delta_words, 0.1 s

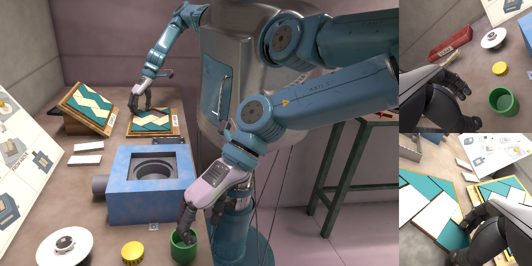R -223 449 1033, 0 100 0, -63 0 -78, 40, tips 15 19 124, 24 74 126, 6 74 126. L 23 378 347, 0 100 0, 77 0 64, 42, tips 15 -18 124, 23 -75 125, 7 -75 126. Base. Camera 490, 2 47 88, 100 -5 0

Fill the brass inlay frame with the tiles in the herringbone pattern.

R right 22 up 8 ccw 5 close 14t500509500i500491500m500491500 L right 0 open 1t500500500i500501500 B500500500
